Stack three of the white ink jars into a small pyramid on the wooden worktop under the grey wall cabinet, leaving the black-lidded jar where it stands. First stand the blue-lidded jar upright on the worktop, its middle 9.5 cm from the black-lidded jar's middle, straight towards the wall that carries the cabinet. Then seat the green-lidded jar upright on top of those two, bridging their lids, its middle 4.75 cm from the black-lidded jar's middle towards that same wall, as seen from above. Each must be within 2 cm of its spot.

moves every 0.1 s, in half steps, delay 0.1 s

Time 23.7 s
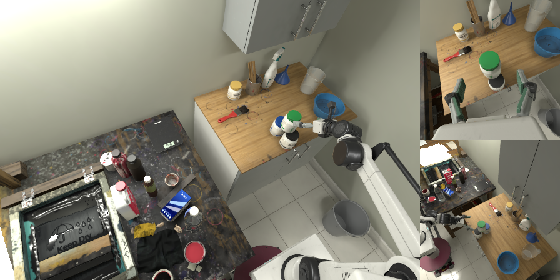C557 R628709414484569571598500521112e621636247

hold
hold
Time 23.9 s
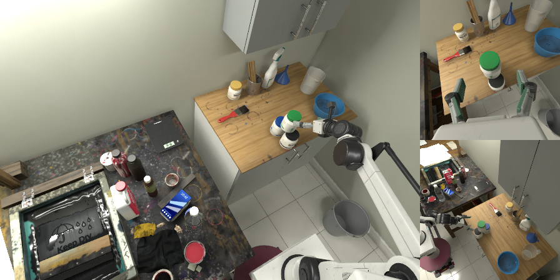C557 R628709414484569571598500521112e621636247

done
